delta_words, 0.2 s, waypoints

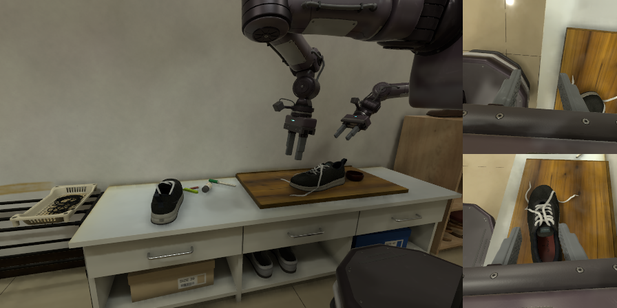R 507 162 986, -69 64 -32, -42 0 91, 50. L 206 176 694, -10 99 -2, -25 -1 97, 50. Base. Camera 808, 1 25 97, 100 -2 0

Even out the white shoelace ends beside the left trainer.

R right 0 tipaway 0 L left 1 up 2 near 2 tipaway 0 B500500500
